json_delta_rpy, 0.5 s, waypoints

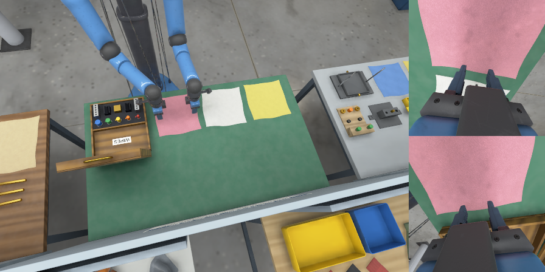R 482 59 50, 0 0 -100, 100 3 0, 49. L 476 258 51, -1 0 -100, -100 -2 1, 49. Base. Camera 1042 128 1166, -32 13 -94, 20 98 7

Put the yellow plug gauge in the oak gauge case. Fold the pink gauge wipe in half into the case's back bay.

{"right": {"position": {"x": -1.3, "y": -1.6, "z": -39.7}, "rotation": {"roll": 0.2, "pitch": -0.2, "yaw": 0.0}}, "left": {"position": {"x": -0.1, "y": -1.5, "z": -40.1}, "rotation": {"roll": 0.1, "pitch": -0.2, "yaw": 0.1}}, "base": {"forward": -0.1, "left": -0.5, "turn_left": 0.0}}
